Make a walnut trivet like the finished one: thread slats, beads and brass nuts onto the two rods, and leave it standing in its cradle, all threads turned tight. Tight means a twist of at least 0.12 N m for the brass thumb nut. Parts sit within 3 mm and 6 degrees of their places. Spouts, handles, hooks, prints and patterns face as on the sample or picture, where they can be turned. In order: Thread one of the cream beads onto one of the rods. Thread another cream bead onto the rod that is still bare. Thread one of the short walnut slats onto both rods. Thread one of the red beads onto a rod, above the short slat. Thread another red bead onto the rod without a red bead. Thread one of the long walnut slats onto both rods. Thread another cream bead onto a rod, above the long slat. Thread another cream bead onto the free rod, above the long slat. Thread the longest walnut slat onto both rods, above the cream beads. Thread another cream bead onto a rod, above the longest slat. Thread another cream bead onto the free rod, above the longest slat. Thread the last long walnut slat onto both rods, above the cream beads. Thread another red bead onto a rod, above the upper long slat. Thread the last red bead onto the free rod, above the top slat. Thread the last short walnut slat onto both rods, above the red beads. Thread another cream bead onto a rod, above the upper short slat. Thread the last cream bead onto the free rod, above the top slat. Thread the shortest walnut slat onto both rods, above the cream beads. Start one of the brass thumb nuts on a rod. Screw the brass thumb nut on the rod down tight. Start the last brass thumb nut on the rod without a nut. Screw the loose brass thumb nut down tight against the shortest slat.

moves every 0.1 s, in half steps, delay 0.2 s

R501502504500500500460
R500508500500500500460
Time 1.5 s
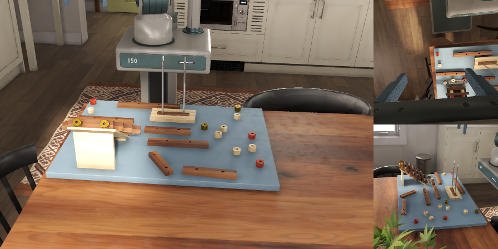C528 R422573575499600500600501498110e459485654

R502520496502500499460
R501544486506500498468
R502568477514500499500
R503588472521500501500
R503598469526500500500
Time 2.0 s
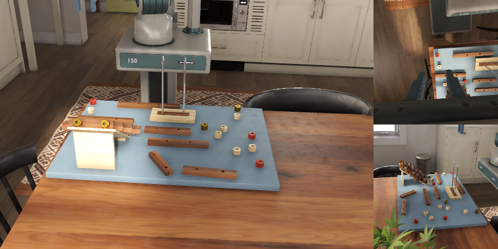C528 R422579573500600503600500498038e460484649

R503602472530500499500
R502602470533502499500
R503602469534502501500
R503602469534500501500
R502600467536500499500
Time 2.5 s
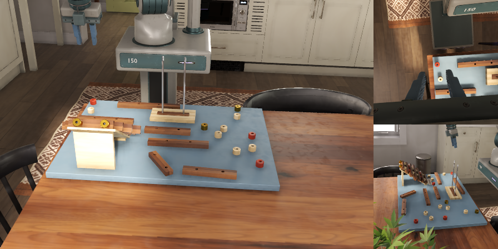C528 R423604564500596528600500498038e471489603

R503598466534500498500
R502596465534500498500
R503592466534500501500
R503582469531500500500
R504570476526500500500
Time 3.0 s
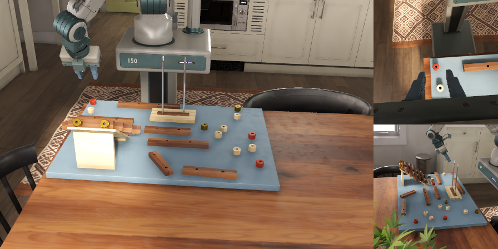C528 R424629555501583556600500498038e473514567

R501550486517500499500e495588450
R501534494510500500500
R502518499
hold
R498502501500500500500
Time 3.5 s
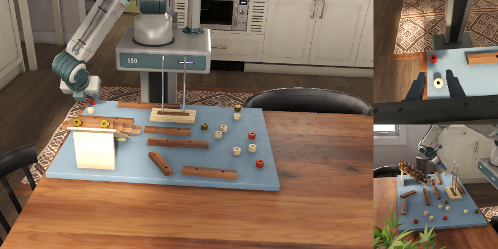C528 R425643551501571570600500498038e472537551

hold
hold
R500500503
hold
R499500506
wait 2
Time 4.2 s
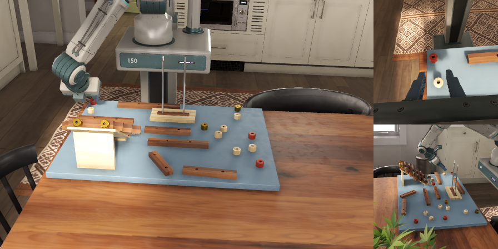C528 R424644550501571571600500498038e472538551

hold
R503512503
R505524503
R505538503
R504542502
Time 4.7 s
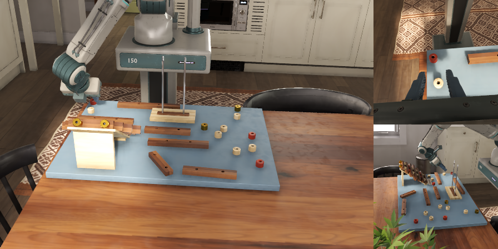C528 R425645551501571570600500498038e472538551

R501536502
R501526502
R501514502
hold
hold
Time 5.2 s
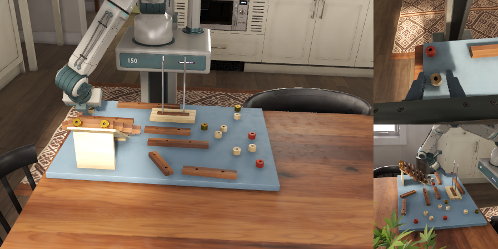C528 R425653551501571571600500498038e471544548

R500500503498500501462
hold
hold
hold
R501500502
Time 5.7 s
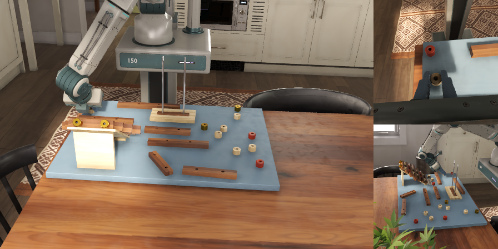C528 R425653551501571570600501498019e471544548

R507488502
R517474499
R540454496
R562438491
R577428486e550460524
R581424483e550462526
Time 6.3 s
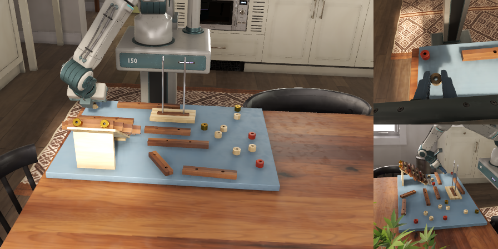C528 R431647550501571570600501498019e474539550

R580422478e546464527
R579418477502502499500e538466528
R578418475e534470526
R578418475e532472526
R578418478e529476526
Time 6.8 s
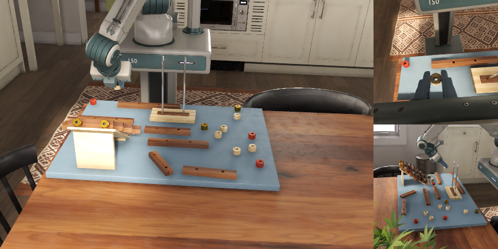C528 R451627544501571570600501497019e486525560

R580420484e526478525
R582424487e525482524
R582430490e525488521
R574444496500502500500e521494514
R562458501e519500508
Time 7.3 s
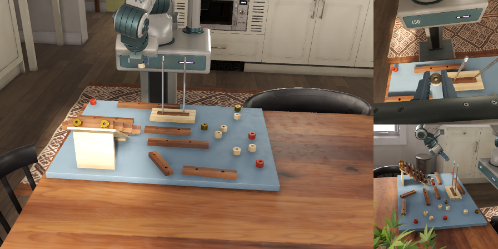C528 R472606539502571570600501497019e494515570

R543474506
R528486506
hold
R503500503
R500502503
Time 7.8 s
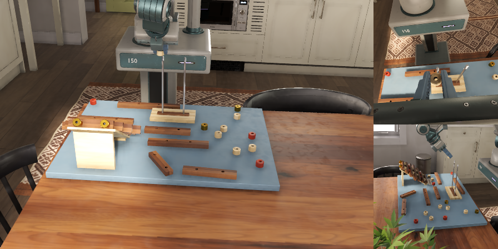C528 R484598539502571570600501497019e498510576

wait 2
R500504516499500498500
R503508529500500497500
R504508540
R506510542
R503512532
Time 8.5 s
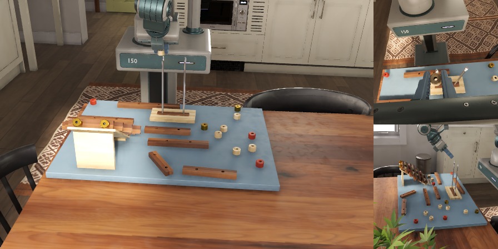C528 R484598542503571570600499496019e498509578

R501514517
R499516506
R500518503
R500520503
R500528503
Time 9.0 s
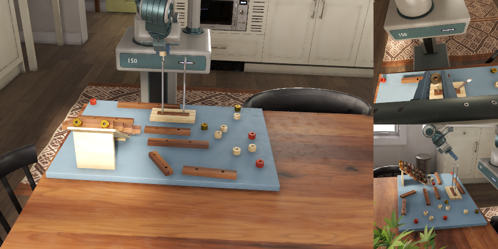C528 R485601547503571570600499496019e498507580

R500544503
R500560503
R500582503e519558448
R500598503
R501606502
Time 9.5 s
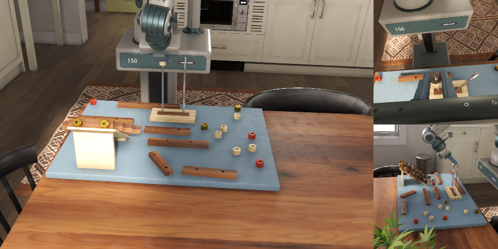C528 R485610548503571571600499497019e500511576

R500606500
R501602502
R500594503
R500578503
R500562503e506558469
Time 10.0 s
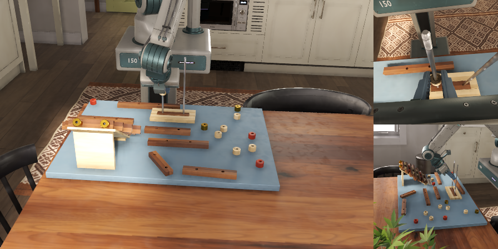C528 R485636547503571571600499496019e503527564

R501542502
R500526503
R500512503
hold
hold
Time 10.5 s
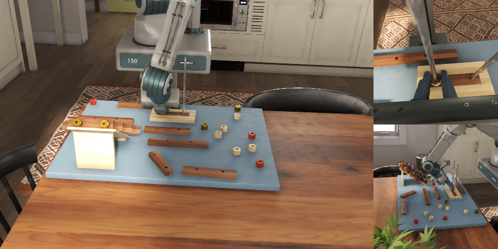C528 R485650548503571570600499496019e504537558

R500504503498500501519
hold
hold
hold
R499496496
